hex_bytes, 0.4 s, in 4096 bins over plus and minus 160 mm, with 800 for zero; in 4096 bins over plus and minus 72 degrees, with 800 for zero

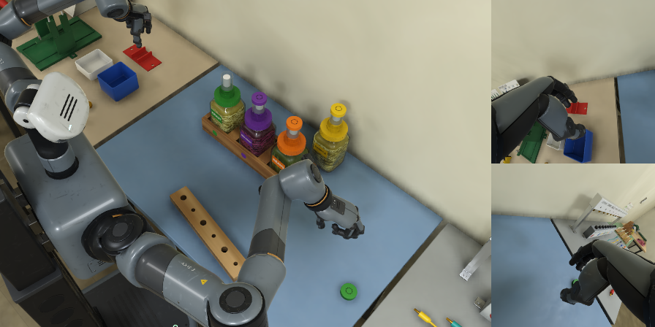R 236 1060 586, -1 100 -1, 97 1 -23, 52, tips 17 13 123, 27 81 125, 6 81 125, -13 40 66. L -293 955 1165, 1 100 0, -16 0 -99, 48, tips 17 -14 124, 26 -78 125, 6 -79 125, -13 -40 66. Base. Camera 1207, 1 81 59, 100 -1 0

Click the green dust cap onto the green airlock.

5339FBB12800804977761800800800800800800800800800800800800800800800800800800817800800800800800800800800800800800800800800800
